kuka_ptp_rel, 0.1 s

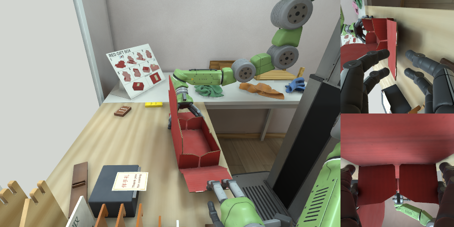R joints 12 -6 60 35 93 -122 -146, 516 -88 810, 0 79 -62, -100 0 1, 126, tips 18 -78 145, 18 78 145, -18 78 144, -18 -78 144. L joints 37 27 49 1 108 -147 -62, 516 303 858, 1 -86 -51, 0 51 -86, 25, tips 18 21 147, 18 -21 147, -18 -21 146, -18 21 147. Torso joints 660. Base. Camera 662 552 1258, -9 -85 -51, -99 12 -1

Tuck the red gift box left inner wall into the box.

L: PTP_REL {A1 0.16, A2 0.87, A3 -1.77, A4 -0.18, A5 0.57, A6 0.04, A7 -0.64}
L: GRIP(18.8)
L: SET_thumb({thumb_x 0.0, thumb_y 0.0, thumb_z -1.0})
L: SET_index({index_x 0.0, index_y 1.0, index_z -1.0})
L: SET_middle({middle_x 0.0, middle_y 1.0, middle_z 0.0})
L: SET_ring({ring_x 0.0, ring_y -1.0, ring_z -1.0})
